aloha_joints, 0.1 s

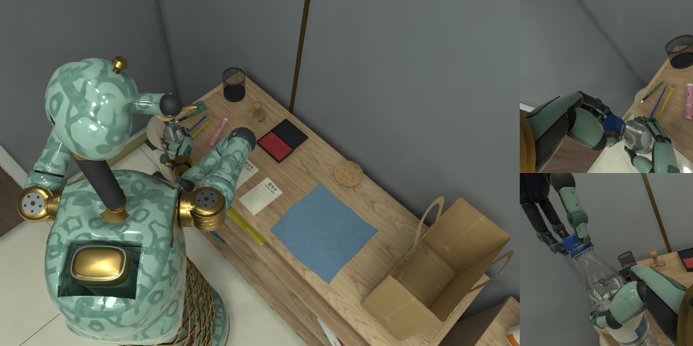R joints 83 21 44 126 -20 98 26, 410 -29 151, 62 74 -26, 76 -65 0, 41, tips 12 13 104, 18 66 105, 4 68 105. L joints 115 -10 82 81 -95 -102 121, 396 -40 249, 0 0 -100, -82 -58 0, 22, tips 14 -22 104, 21 -58 105, 3 -55 105. Torso joints 717. Camera -321 -291 1242, 49 -1 -87, 2 -100 3
[2.005, -0.169, 1.428, 1.416, -1.660, -1.788, 2.112, 0.27, 0.014, -0.022, 0.104, 0.021, -0.058, 0.105, 0.003, -0.055, 0.105, 1.449, 0.375, 0.768, 2.197, -0.341, 1.705, 0.456, 0.51, 0.012, 0.013, 0.104, 0.018, 0.066, 0.105, 0.004, 0.068, 0.105, 0.717]

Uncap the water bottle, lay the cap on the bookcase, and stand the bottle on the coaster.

[2.044, -0.173, 1.393, 1.419, -1.618, -1.748, 2.107, 0.11, 0.014, -0.024, 0.104, 0.020, -0.056, 0.105, 0.003, -0.054, 0.105, 1.454, 0.377, 0.769, 2.204, -0.338, 1.704, 0.452, 0.33, 0.017, 0.043, 0.096, 0.017, 0.048, 0.102, 0.004, 0.055, 0.101, 0.717]
